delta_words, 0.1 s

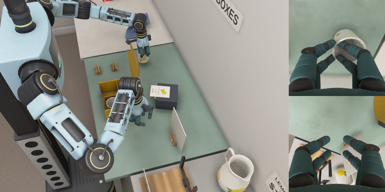R -7 936 635, 22 98 -1, 61 -13 78, 25, tips 18 -21 130, 19 21 131, -19 21 130, -19 -21 131. L -4 1014 1140, 9 100 -1, -25 3 97, 2, tips 18 8 131, 19 -10 131, -19 -10 130, -19 7 130. Base. Camera 1107, 0 78 63, 100 0 0

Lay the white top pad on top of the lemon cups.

R right 75 up 21 near 10 tipnear 3 cw 18 tipleft 4 close 1m500501500r500500500 L right 0 close 2t501484492i500525486m500522488r500479488 B500500500
